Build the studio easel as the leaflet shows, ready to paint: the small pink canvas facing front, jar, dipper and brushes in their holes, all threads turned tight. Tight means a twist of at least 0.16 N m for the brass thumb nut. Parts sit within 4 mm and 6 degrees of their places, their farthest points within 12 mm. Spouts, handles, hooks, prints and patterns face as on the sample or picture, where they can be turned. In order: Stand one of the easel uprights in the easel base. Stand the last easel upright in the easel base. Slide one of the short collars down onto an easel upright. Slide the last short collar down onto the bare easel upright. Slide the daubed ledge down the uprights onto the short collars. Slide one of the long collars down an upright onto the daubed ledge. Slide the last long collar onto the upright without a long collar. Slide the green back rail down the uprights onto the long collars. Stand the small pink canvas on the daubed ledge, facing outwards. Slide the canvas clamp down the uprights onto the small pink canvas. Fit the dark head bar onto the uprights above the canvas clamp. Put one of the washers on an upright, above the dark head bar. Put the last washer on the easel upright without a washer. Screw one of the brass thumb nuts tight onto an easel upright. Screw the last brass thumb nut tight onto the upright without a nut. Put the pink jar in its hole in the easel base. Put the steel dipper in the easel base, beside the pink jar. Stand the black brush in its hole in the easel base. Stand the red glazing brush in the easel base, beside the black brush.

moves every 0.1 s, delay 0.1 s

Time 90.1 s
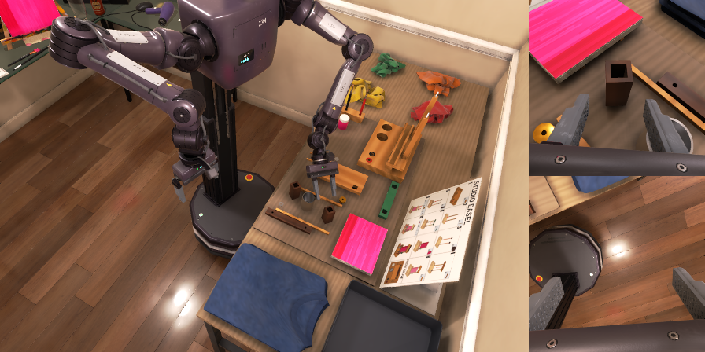C553 R461720400500600500429500429110e399623431 L570786436517564425402500478054e593690536

hold
hold
hold
L501504496500498500500
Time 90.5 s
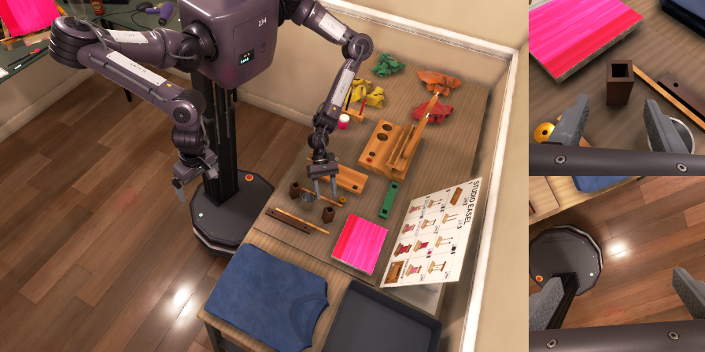C553 R461720400500600500429500429110e399623431 L571786437517564425402500478054e593690536

L502510489500495500500
L504516481500493500500
L505520477500493499500
L506518479499495499500
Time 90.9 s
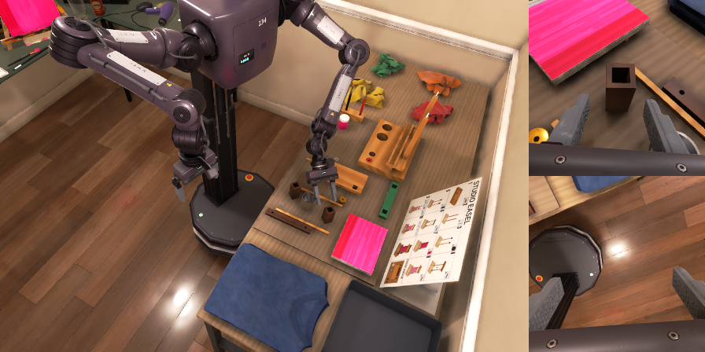C553 R461720400500600500429500429110e399623431 L572791431521564427404500472054e589694532

L505514485
L504508491
L502504496
hold
